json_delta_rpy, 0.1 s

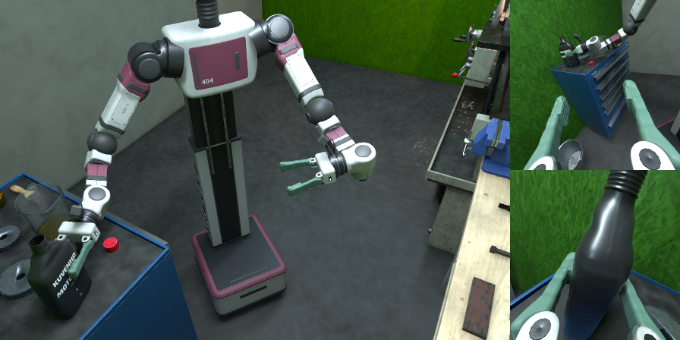R 508 -561 1069, 86 -50 -9, -50 -86 0, 55. L 487 43 1095, -26 -95 -18, -97 26 0, 88. Camera 1186 -319 1789, -72 27 -64, 40 92 -5

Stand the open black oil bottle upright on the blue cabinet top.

{"right": {"position": {"x": 0.4, "y": 0.0, "z": -1.0}, "grip": 0.46}}
